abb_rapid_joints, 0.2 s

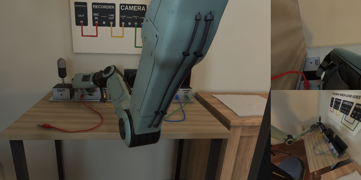R joints 51 22 85 47 -52 -98, 626 -484 859, 50 -60 -62, 86 42 28, 13, tips 22 33 129, 23 79 130, 8 52 89, -14 49 78. Torso joints 565. Base. Camera 60 289 1163, 32 -90 -30, -94 -34 3
MoveAbsJ [51.4,22.1,85.2,46.7,-52.0,-98.3], vmax, fine, tool0;
g_MoveTo 13.2;
Set_thumb [22.5,33.4,128.6];
Set_index [23.1,79.2,130.2];
Set_middle [7.6,52.0,88.5];
Set_ring [-13.6,48.9,77.9];
Set_torso [564.8];
Set_base [0.0,0.0,0.0];

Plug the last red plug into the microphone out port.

MoveAbsJ [53.2,22.4,89.9,52.6,-64.0,-103.4], vmax, fine, tool0;
g_MoveTo 12.2;
Set_thumb [22.3,34.2,128.9];
Set_index [23.1,78.2,130.2];
Set_middle [7.4,52.3,88.9];
Set_ring [-13.4,48.6,79.2];
